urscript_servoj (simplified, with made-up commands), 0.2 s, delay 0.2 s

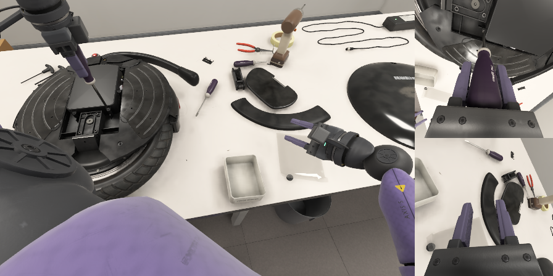R joints 42 17 -44 69 -88 50 -116, 435 37 173, 23 87 -43, 71 15 68, 30. L joints 30 108 -41 88 -74 77 130, 239 473 287, 2 2 -100, 59 80 3, 32. Torso joints 422. Camera 89 39 572, 45 32 -84, 58 -82 0
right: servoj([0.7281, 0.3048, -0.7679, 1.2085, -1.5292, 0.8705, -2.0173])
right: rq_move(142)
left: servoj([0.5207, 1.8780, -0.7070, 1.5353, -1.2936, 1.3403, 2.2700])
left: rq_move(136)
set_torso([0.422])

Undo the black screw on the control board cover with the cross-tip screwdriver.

right: servoj([0.7289, 0.3058, -0.7684, 1.2116, -1.5308, 0.8705, -2.0128])
left: servoj([0.4533, 1.8881, -0.6854, 1.5241, -1.2554, 1.3202, 2.8863])
left: rq_move(251)
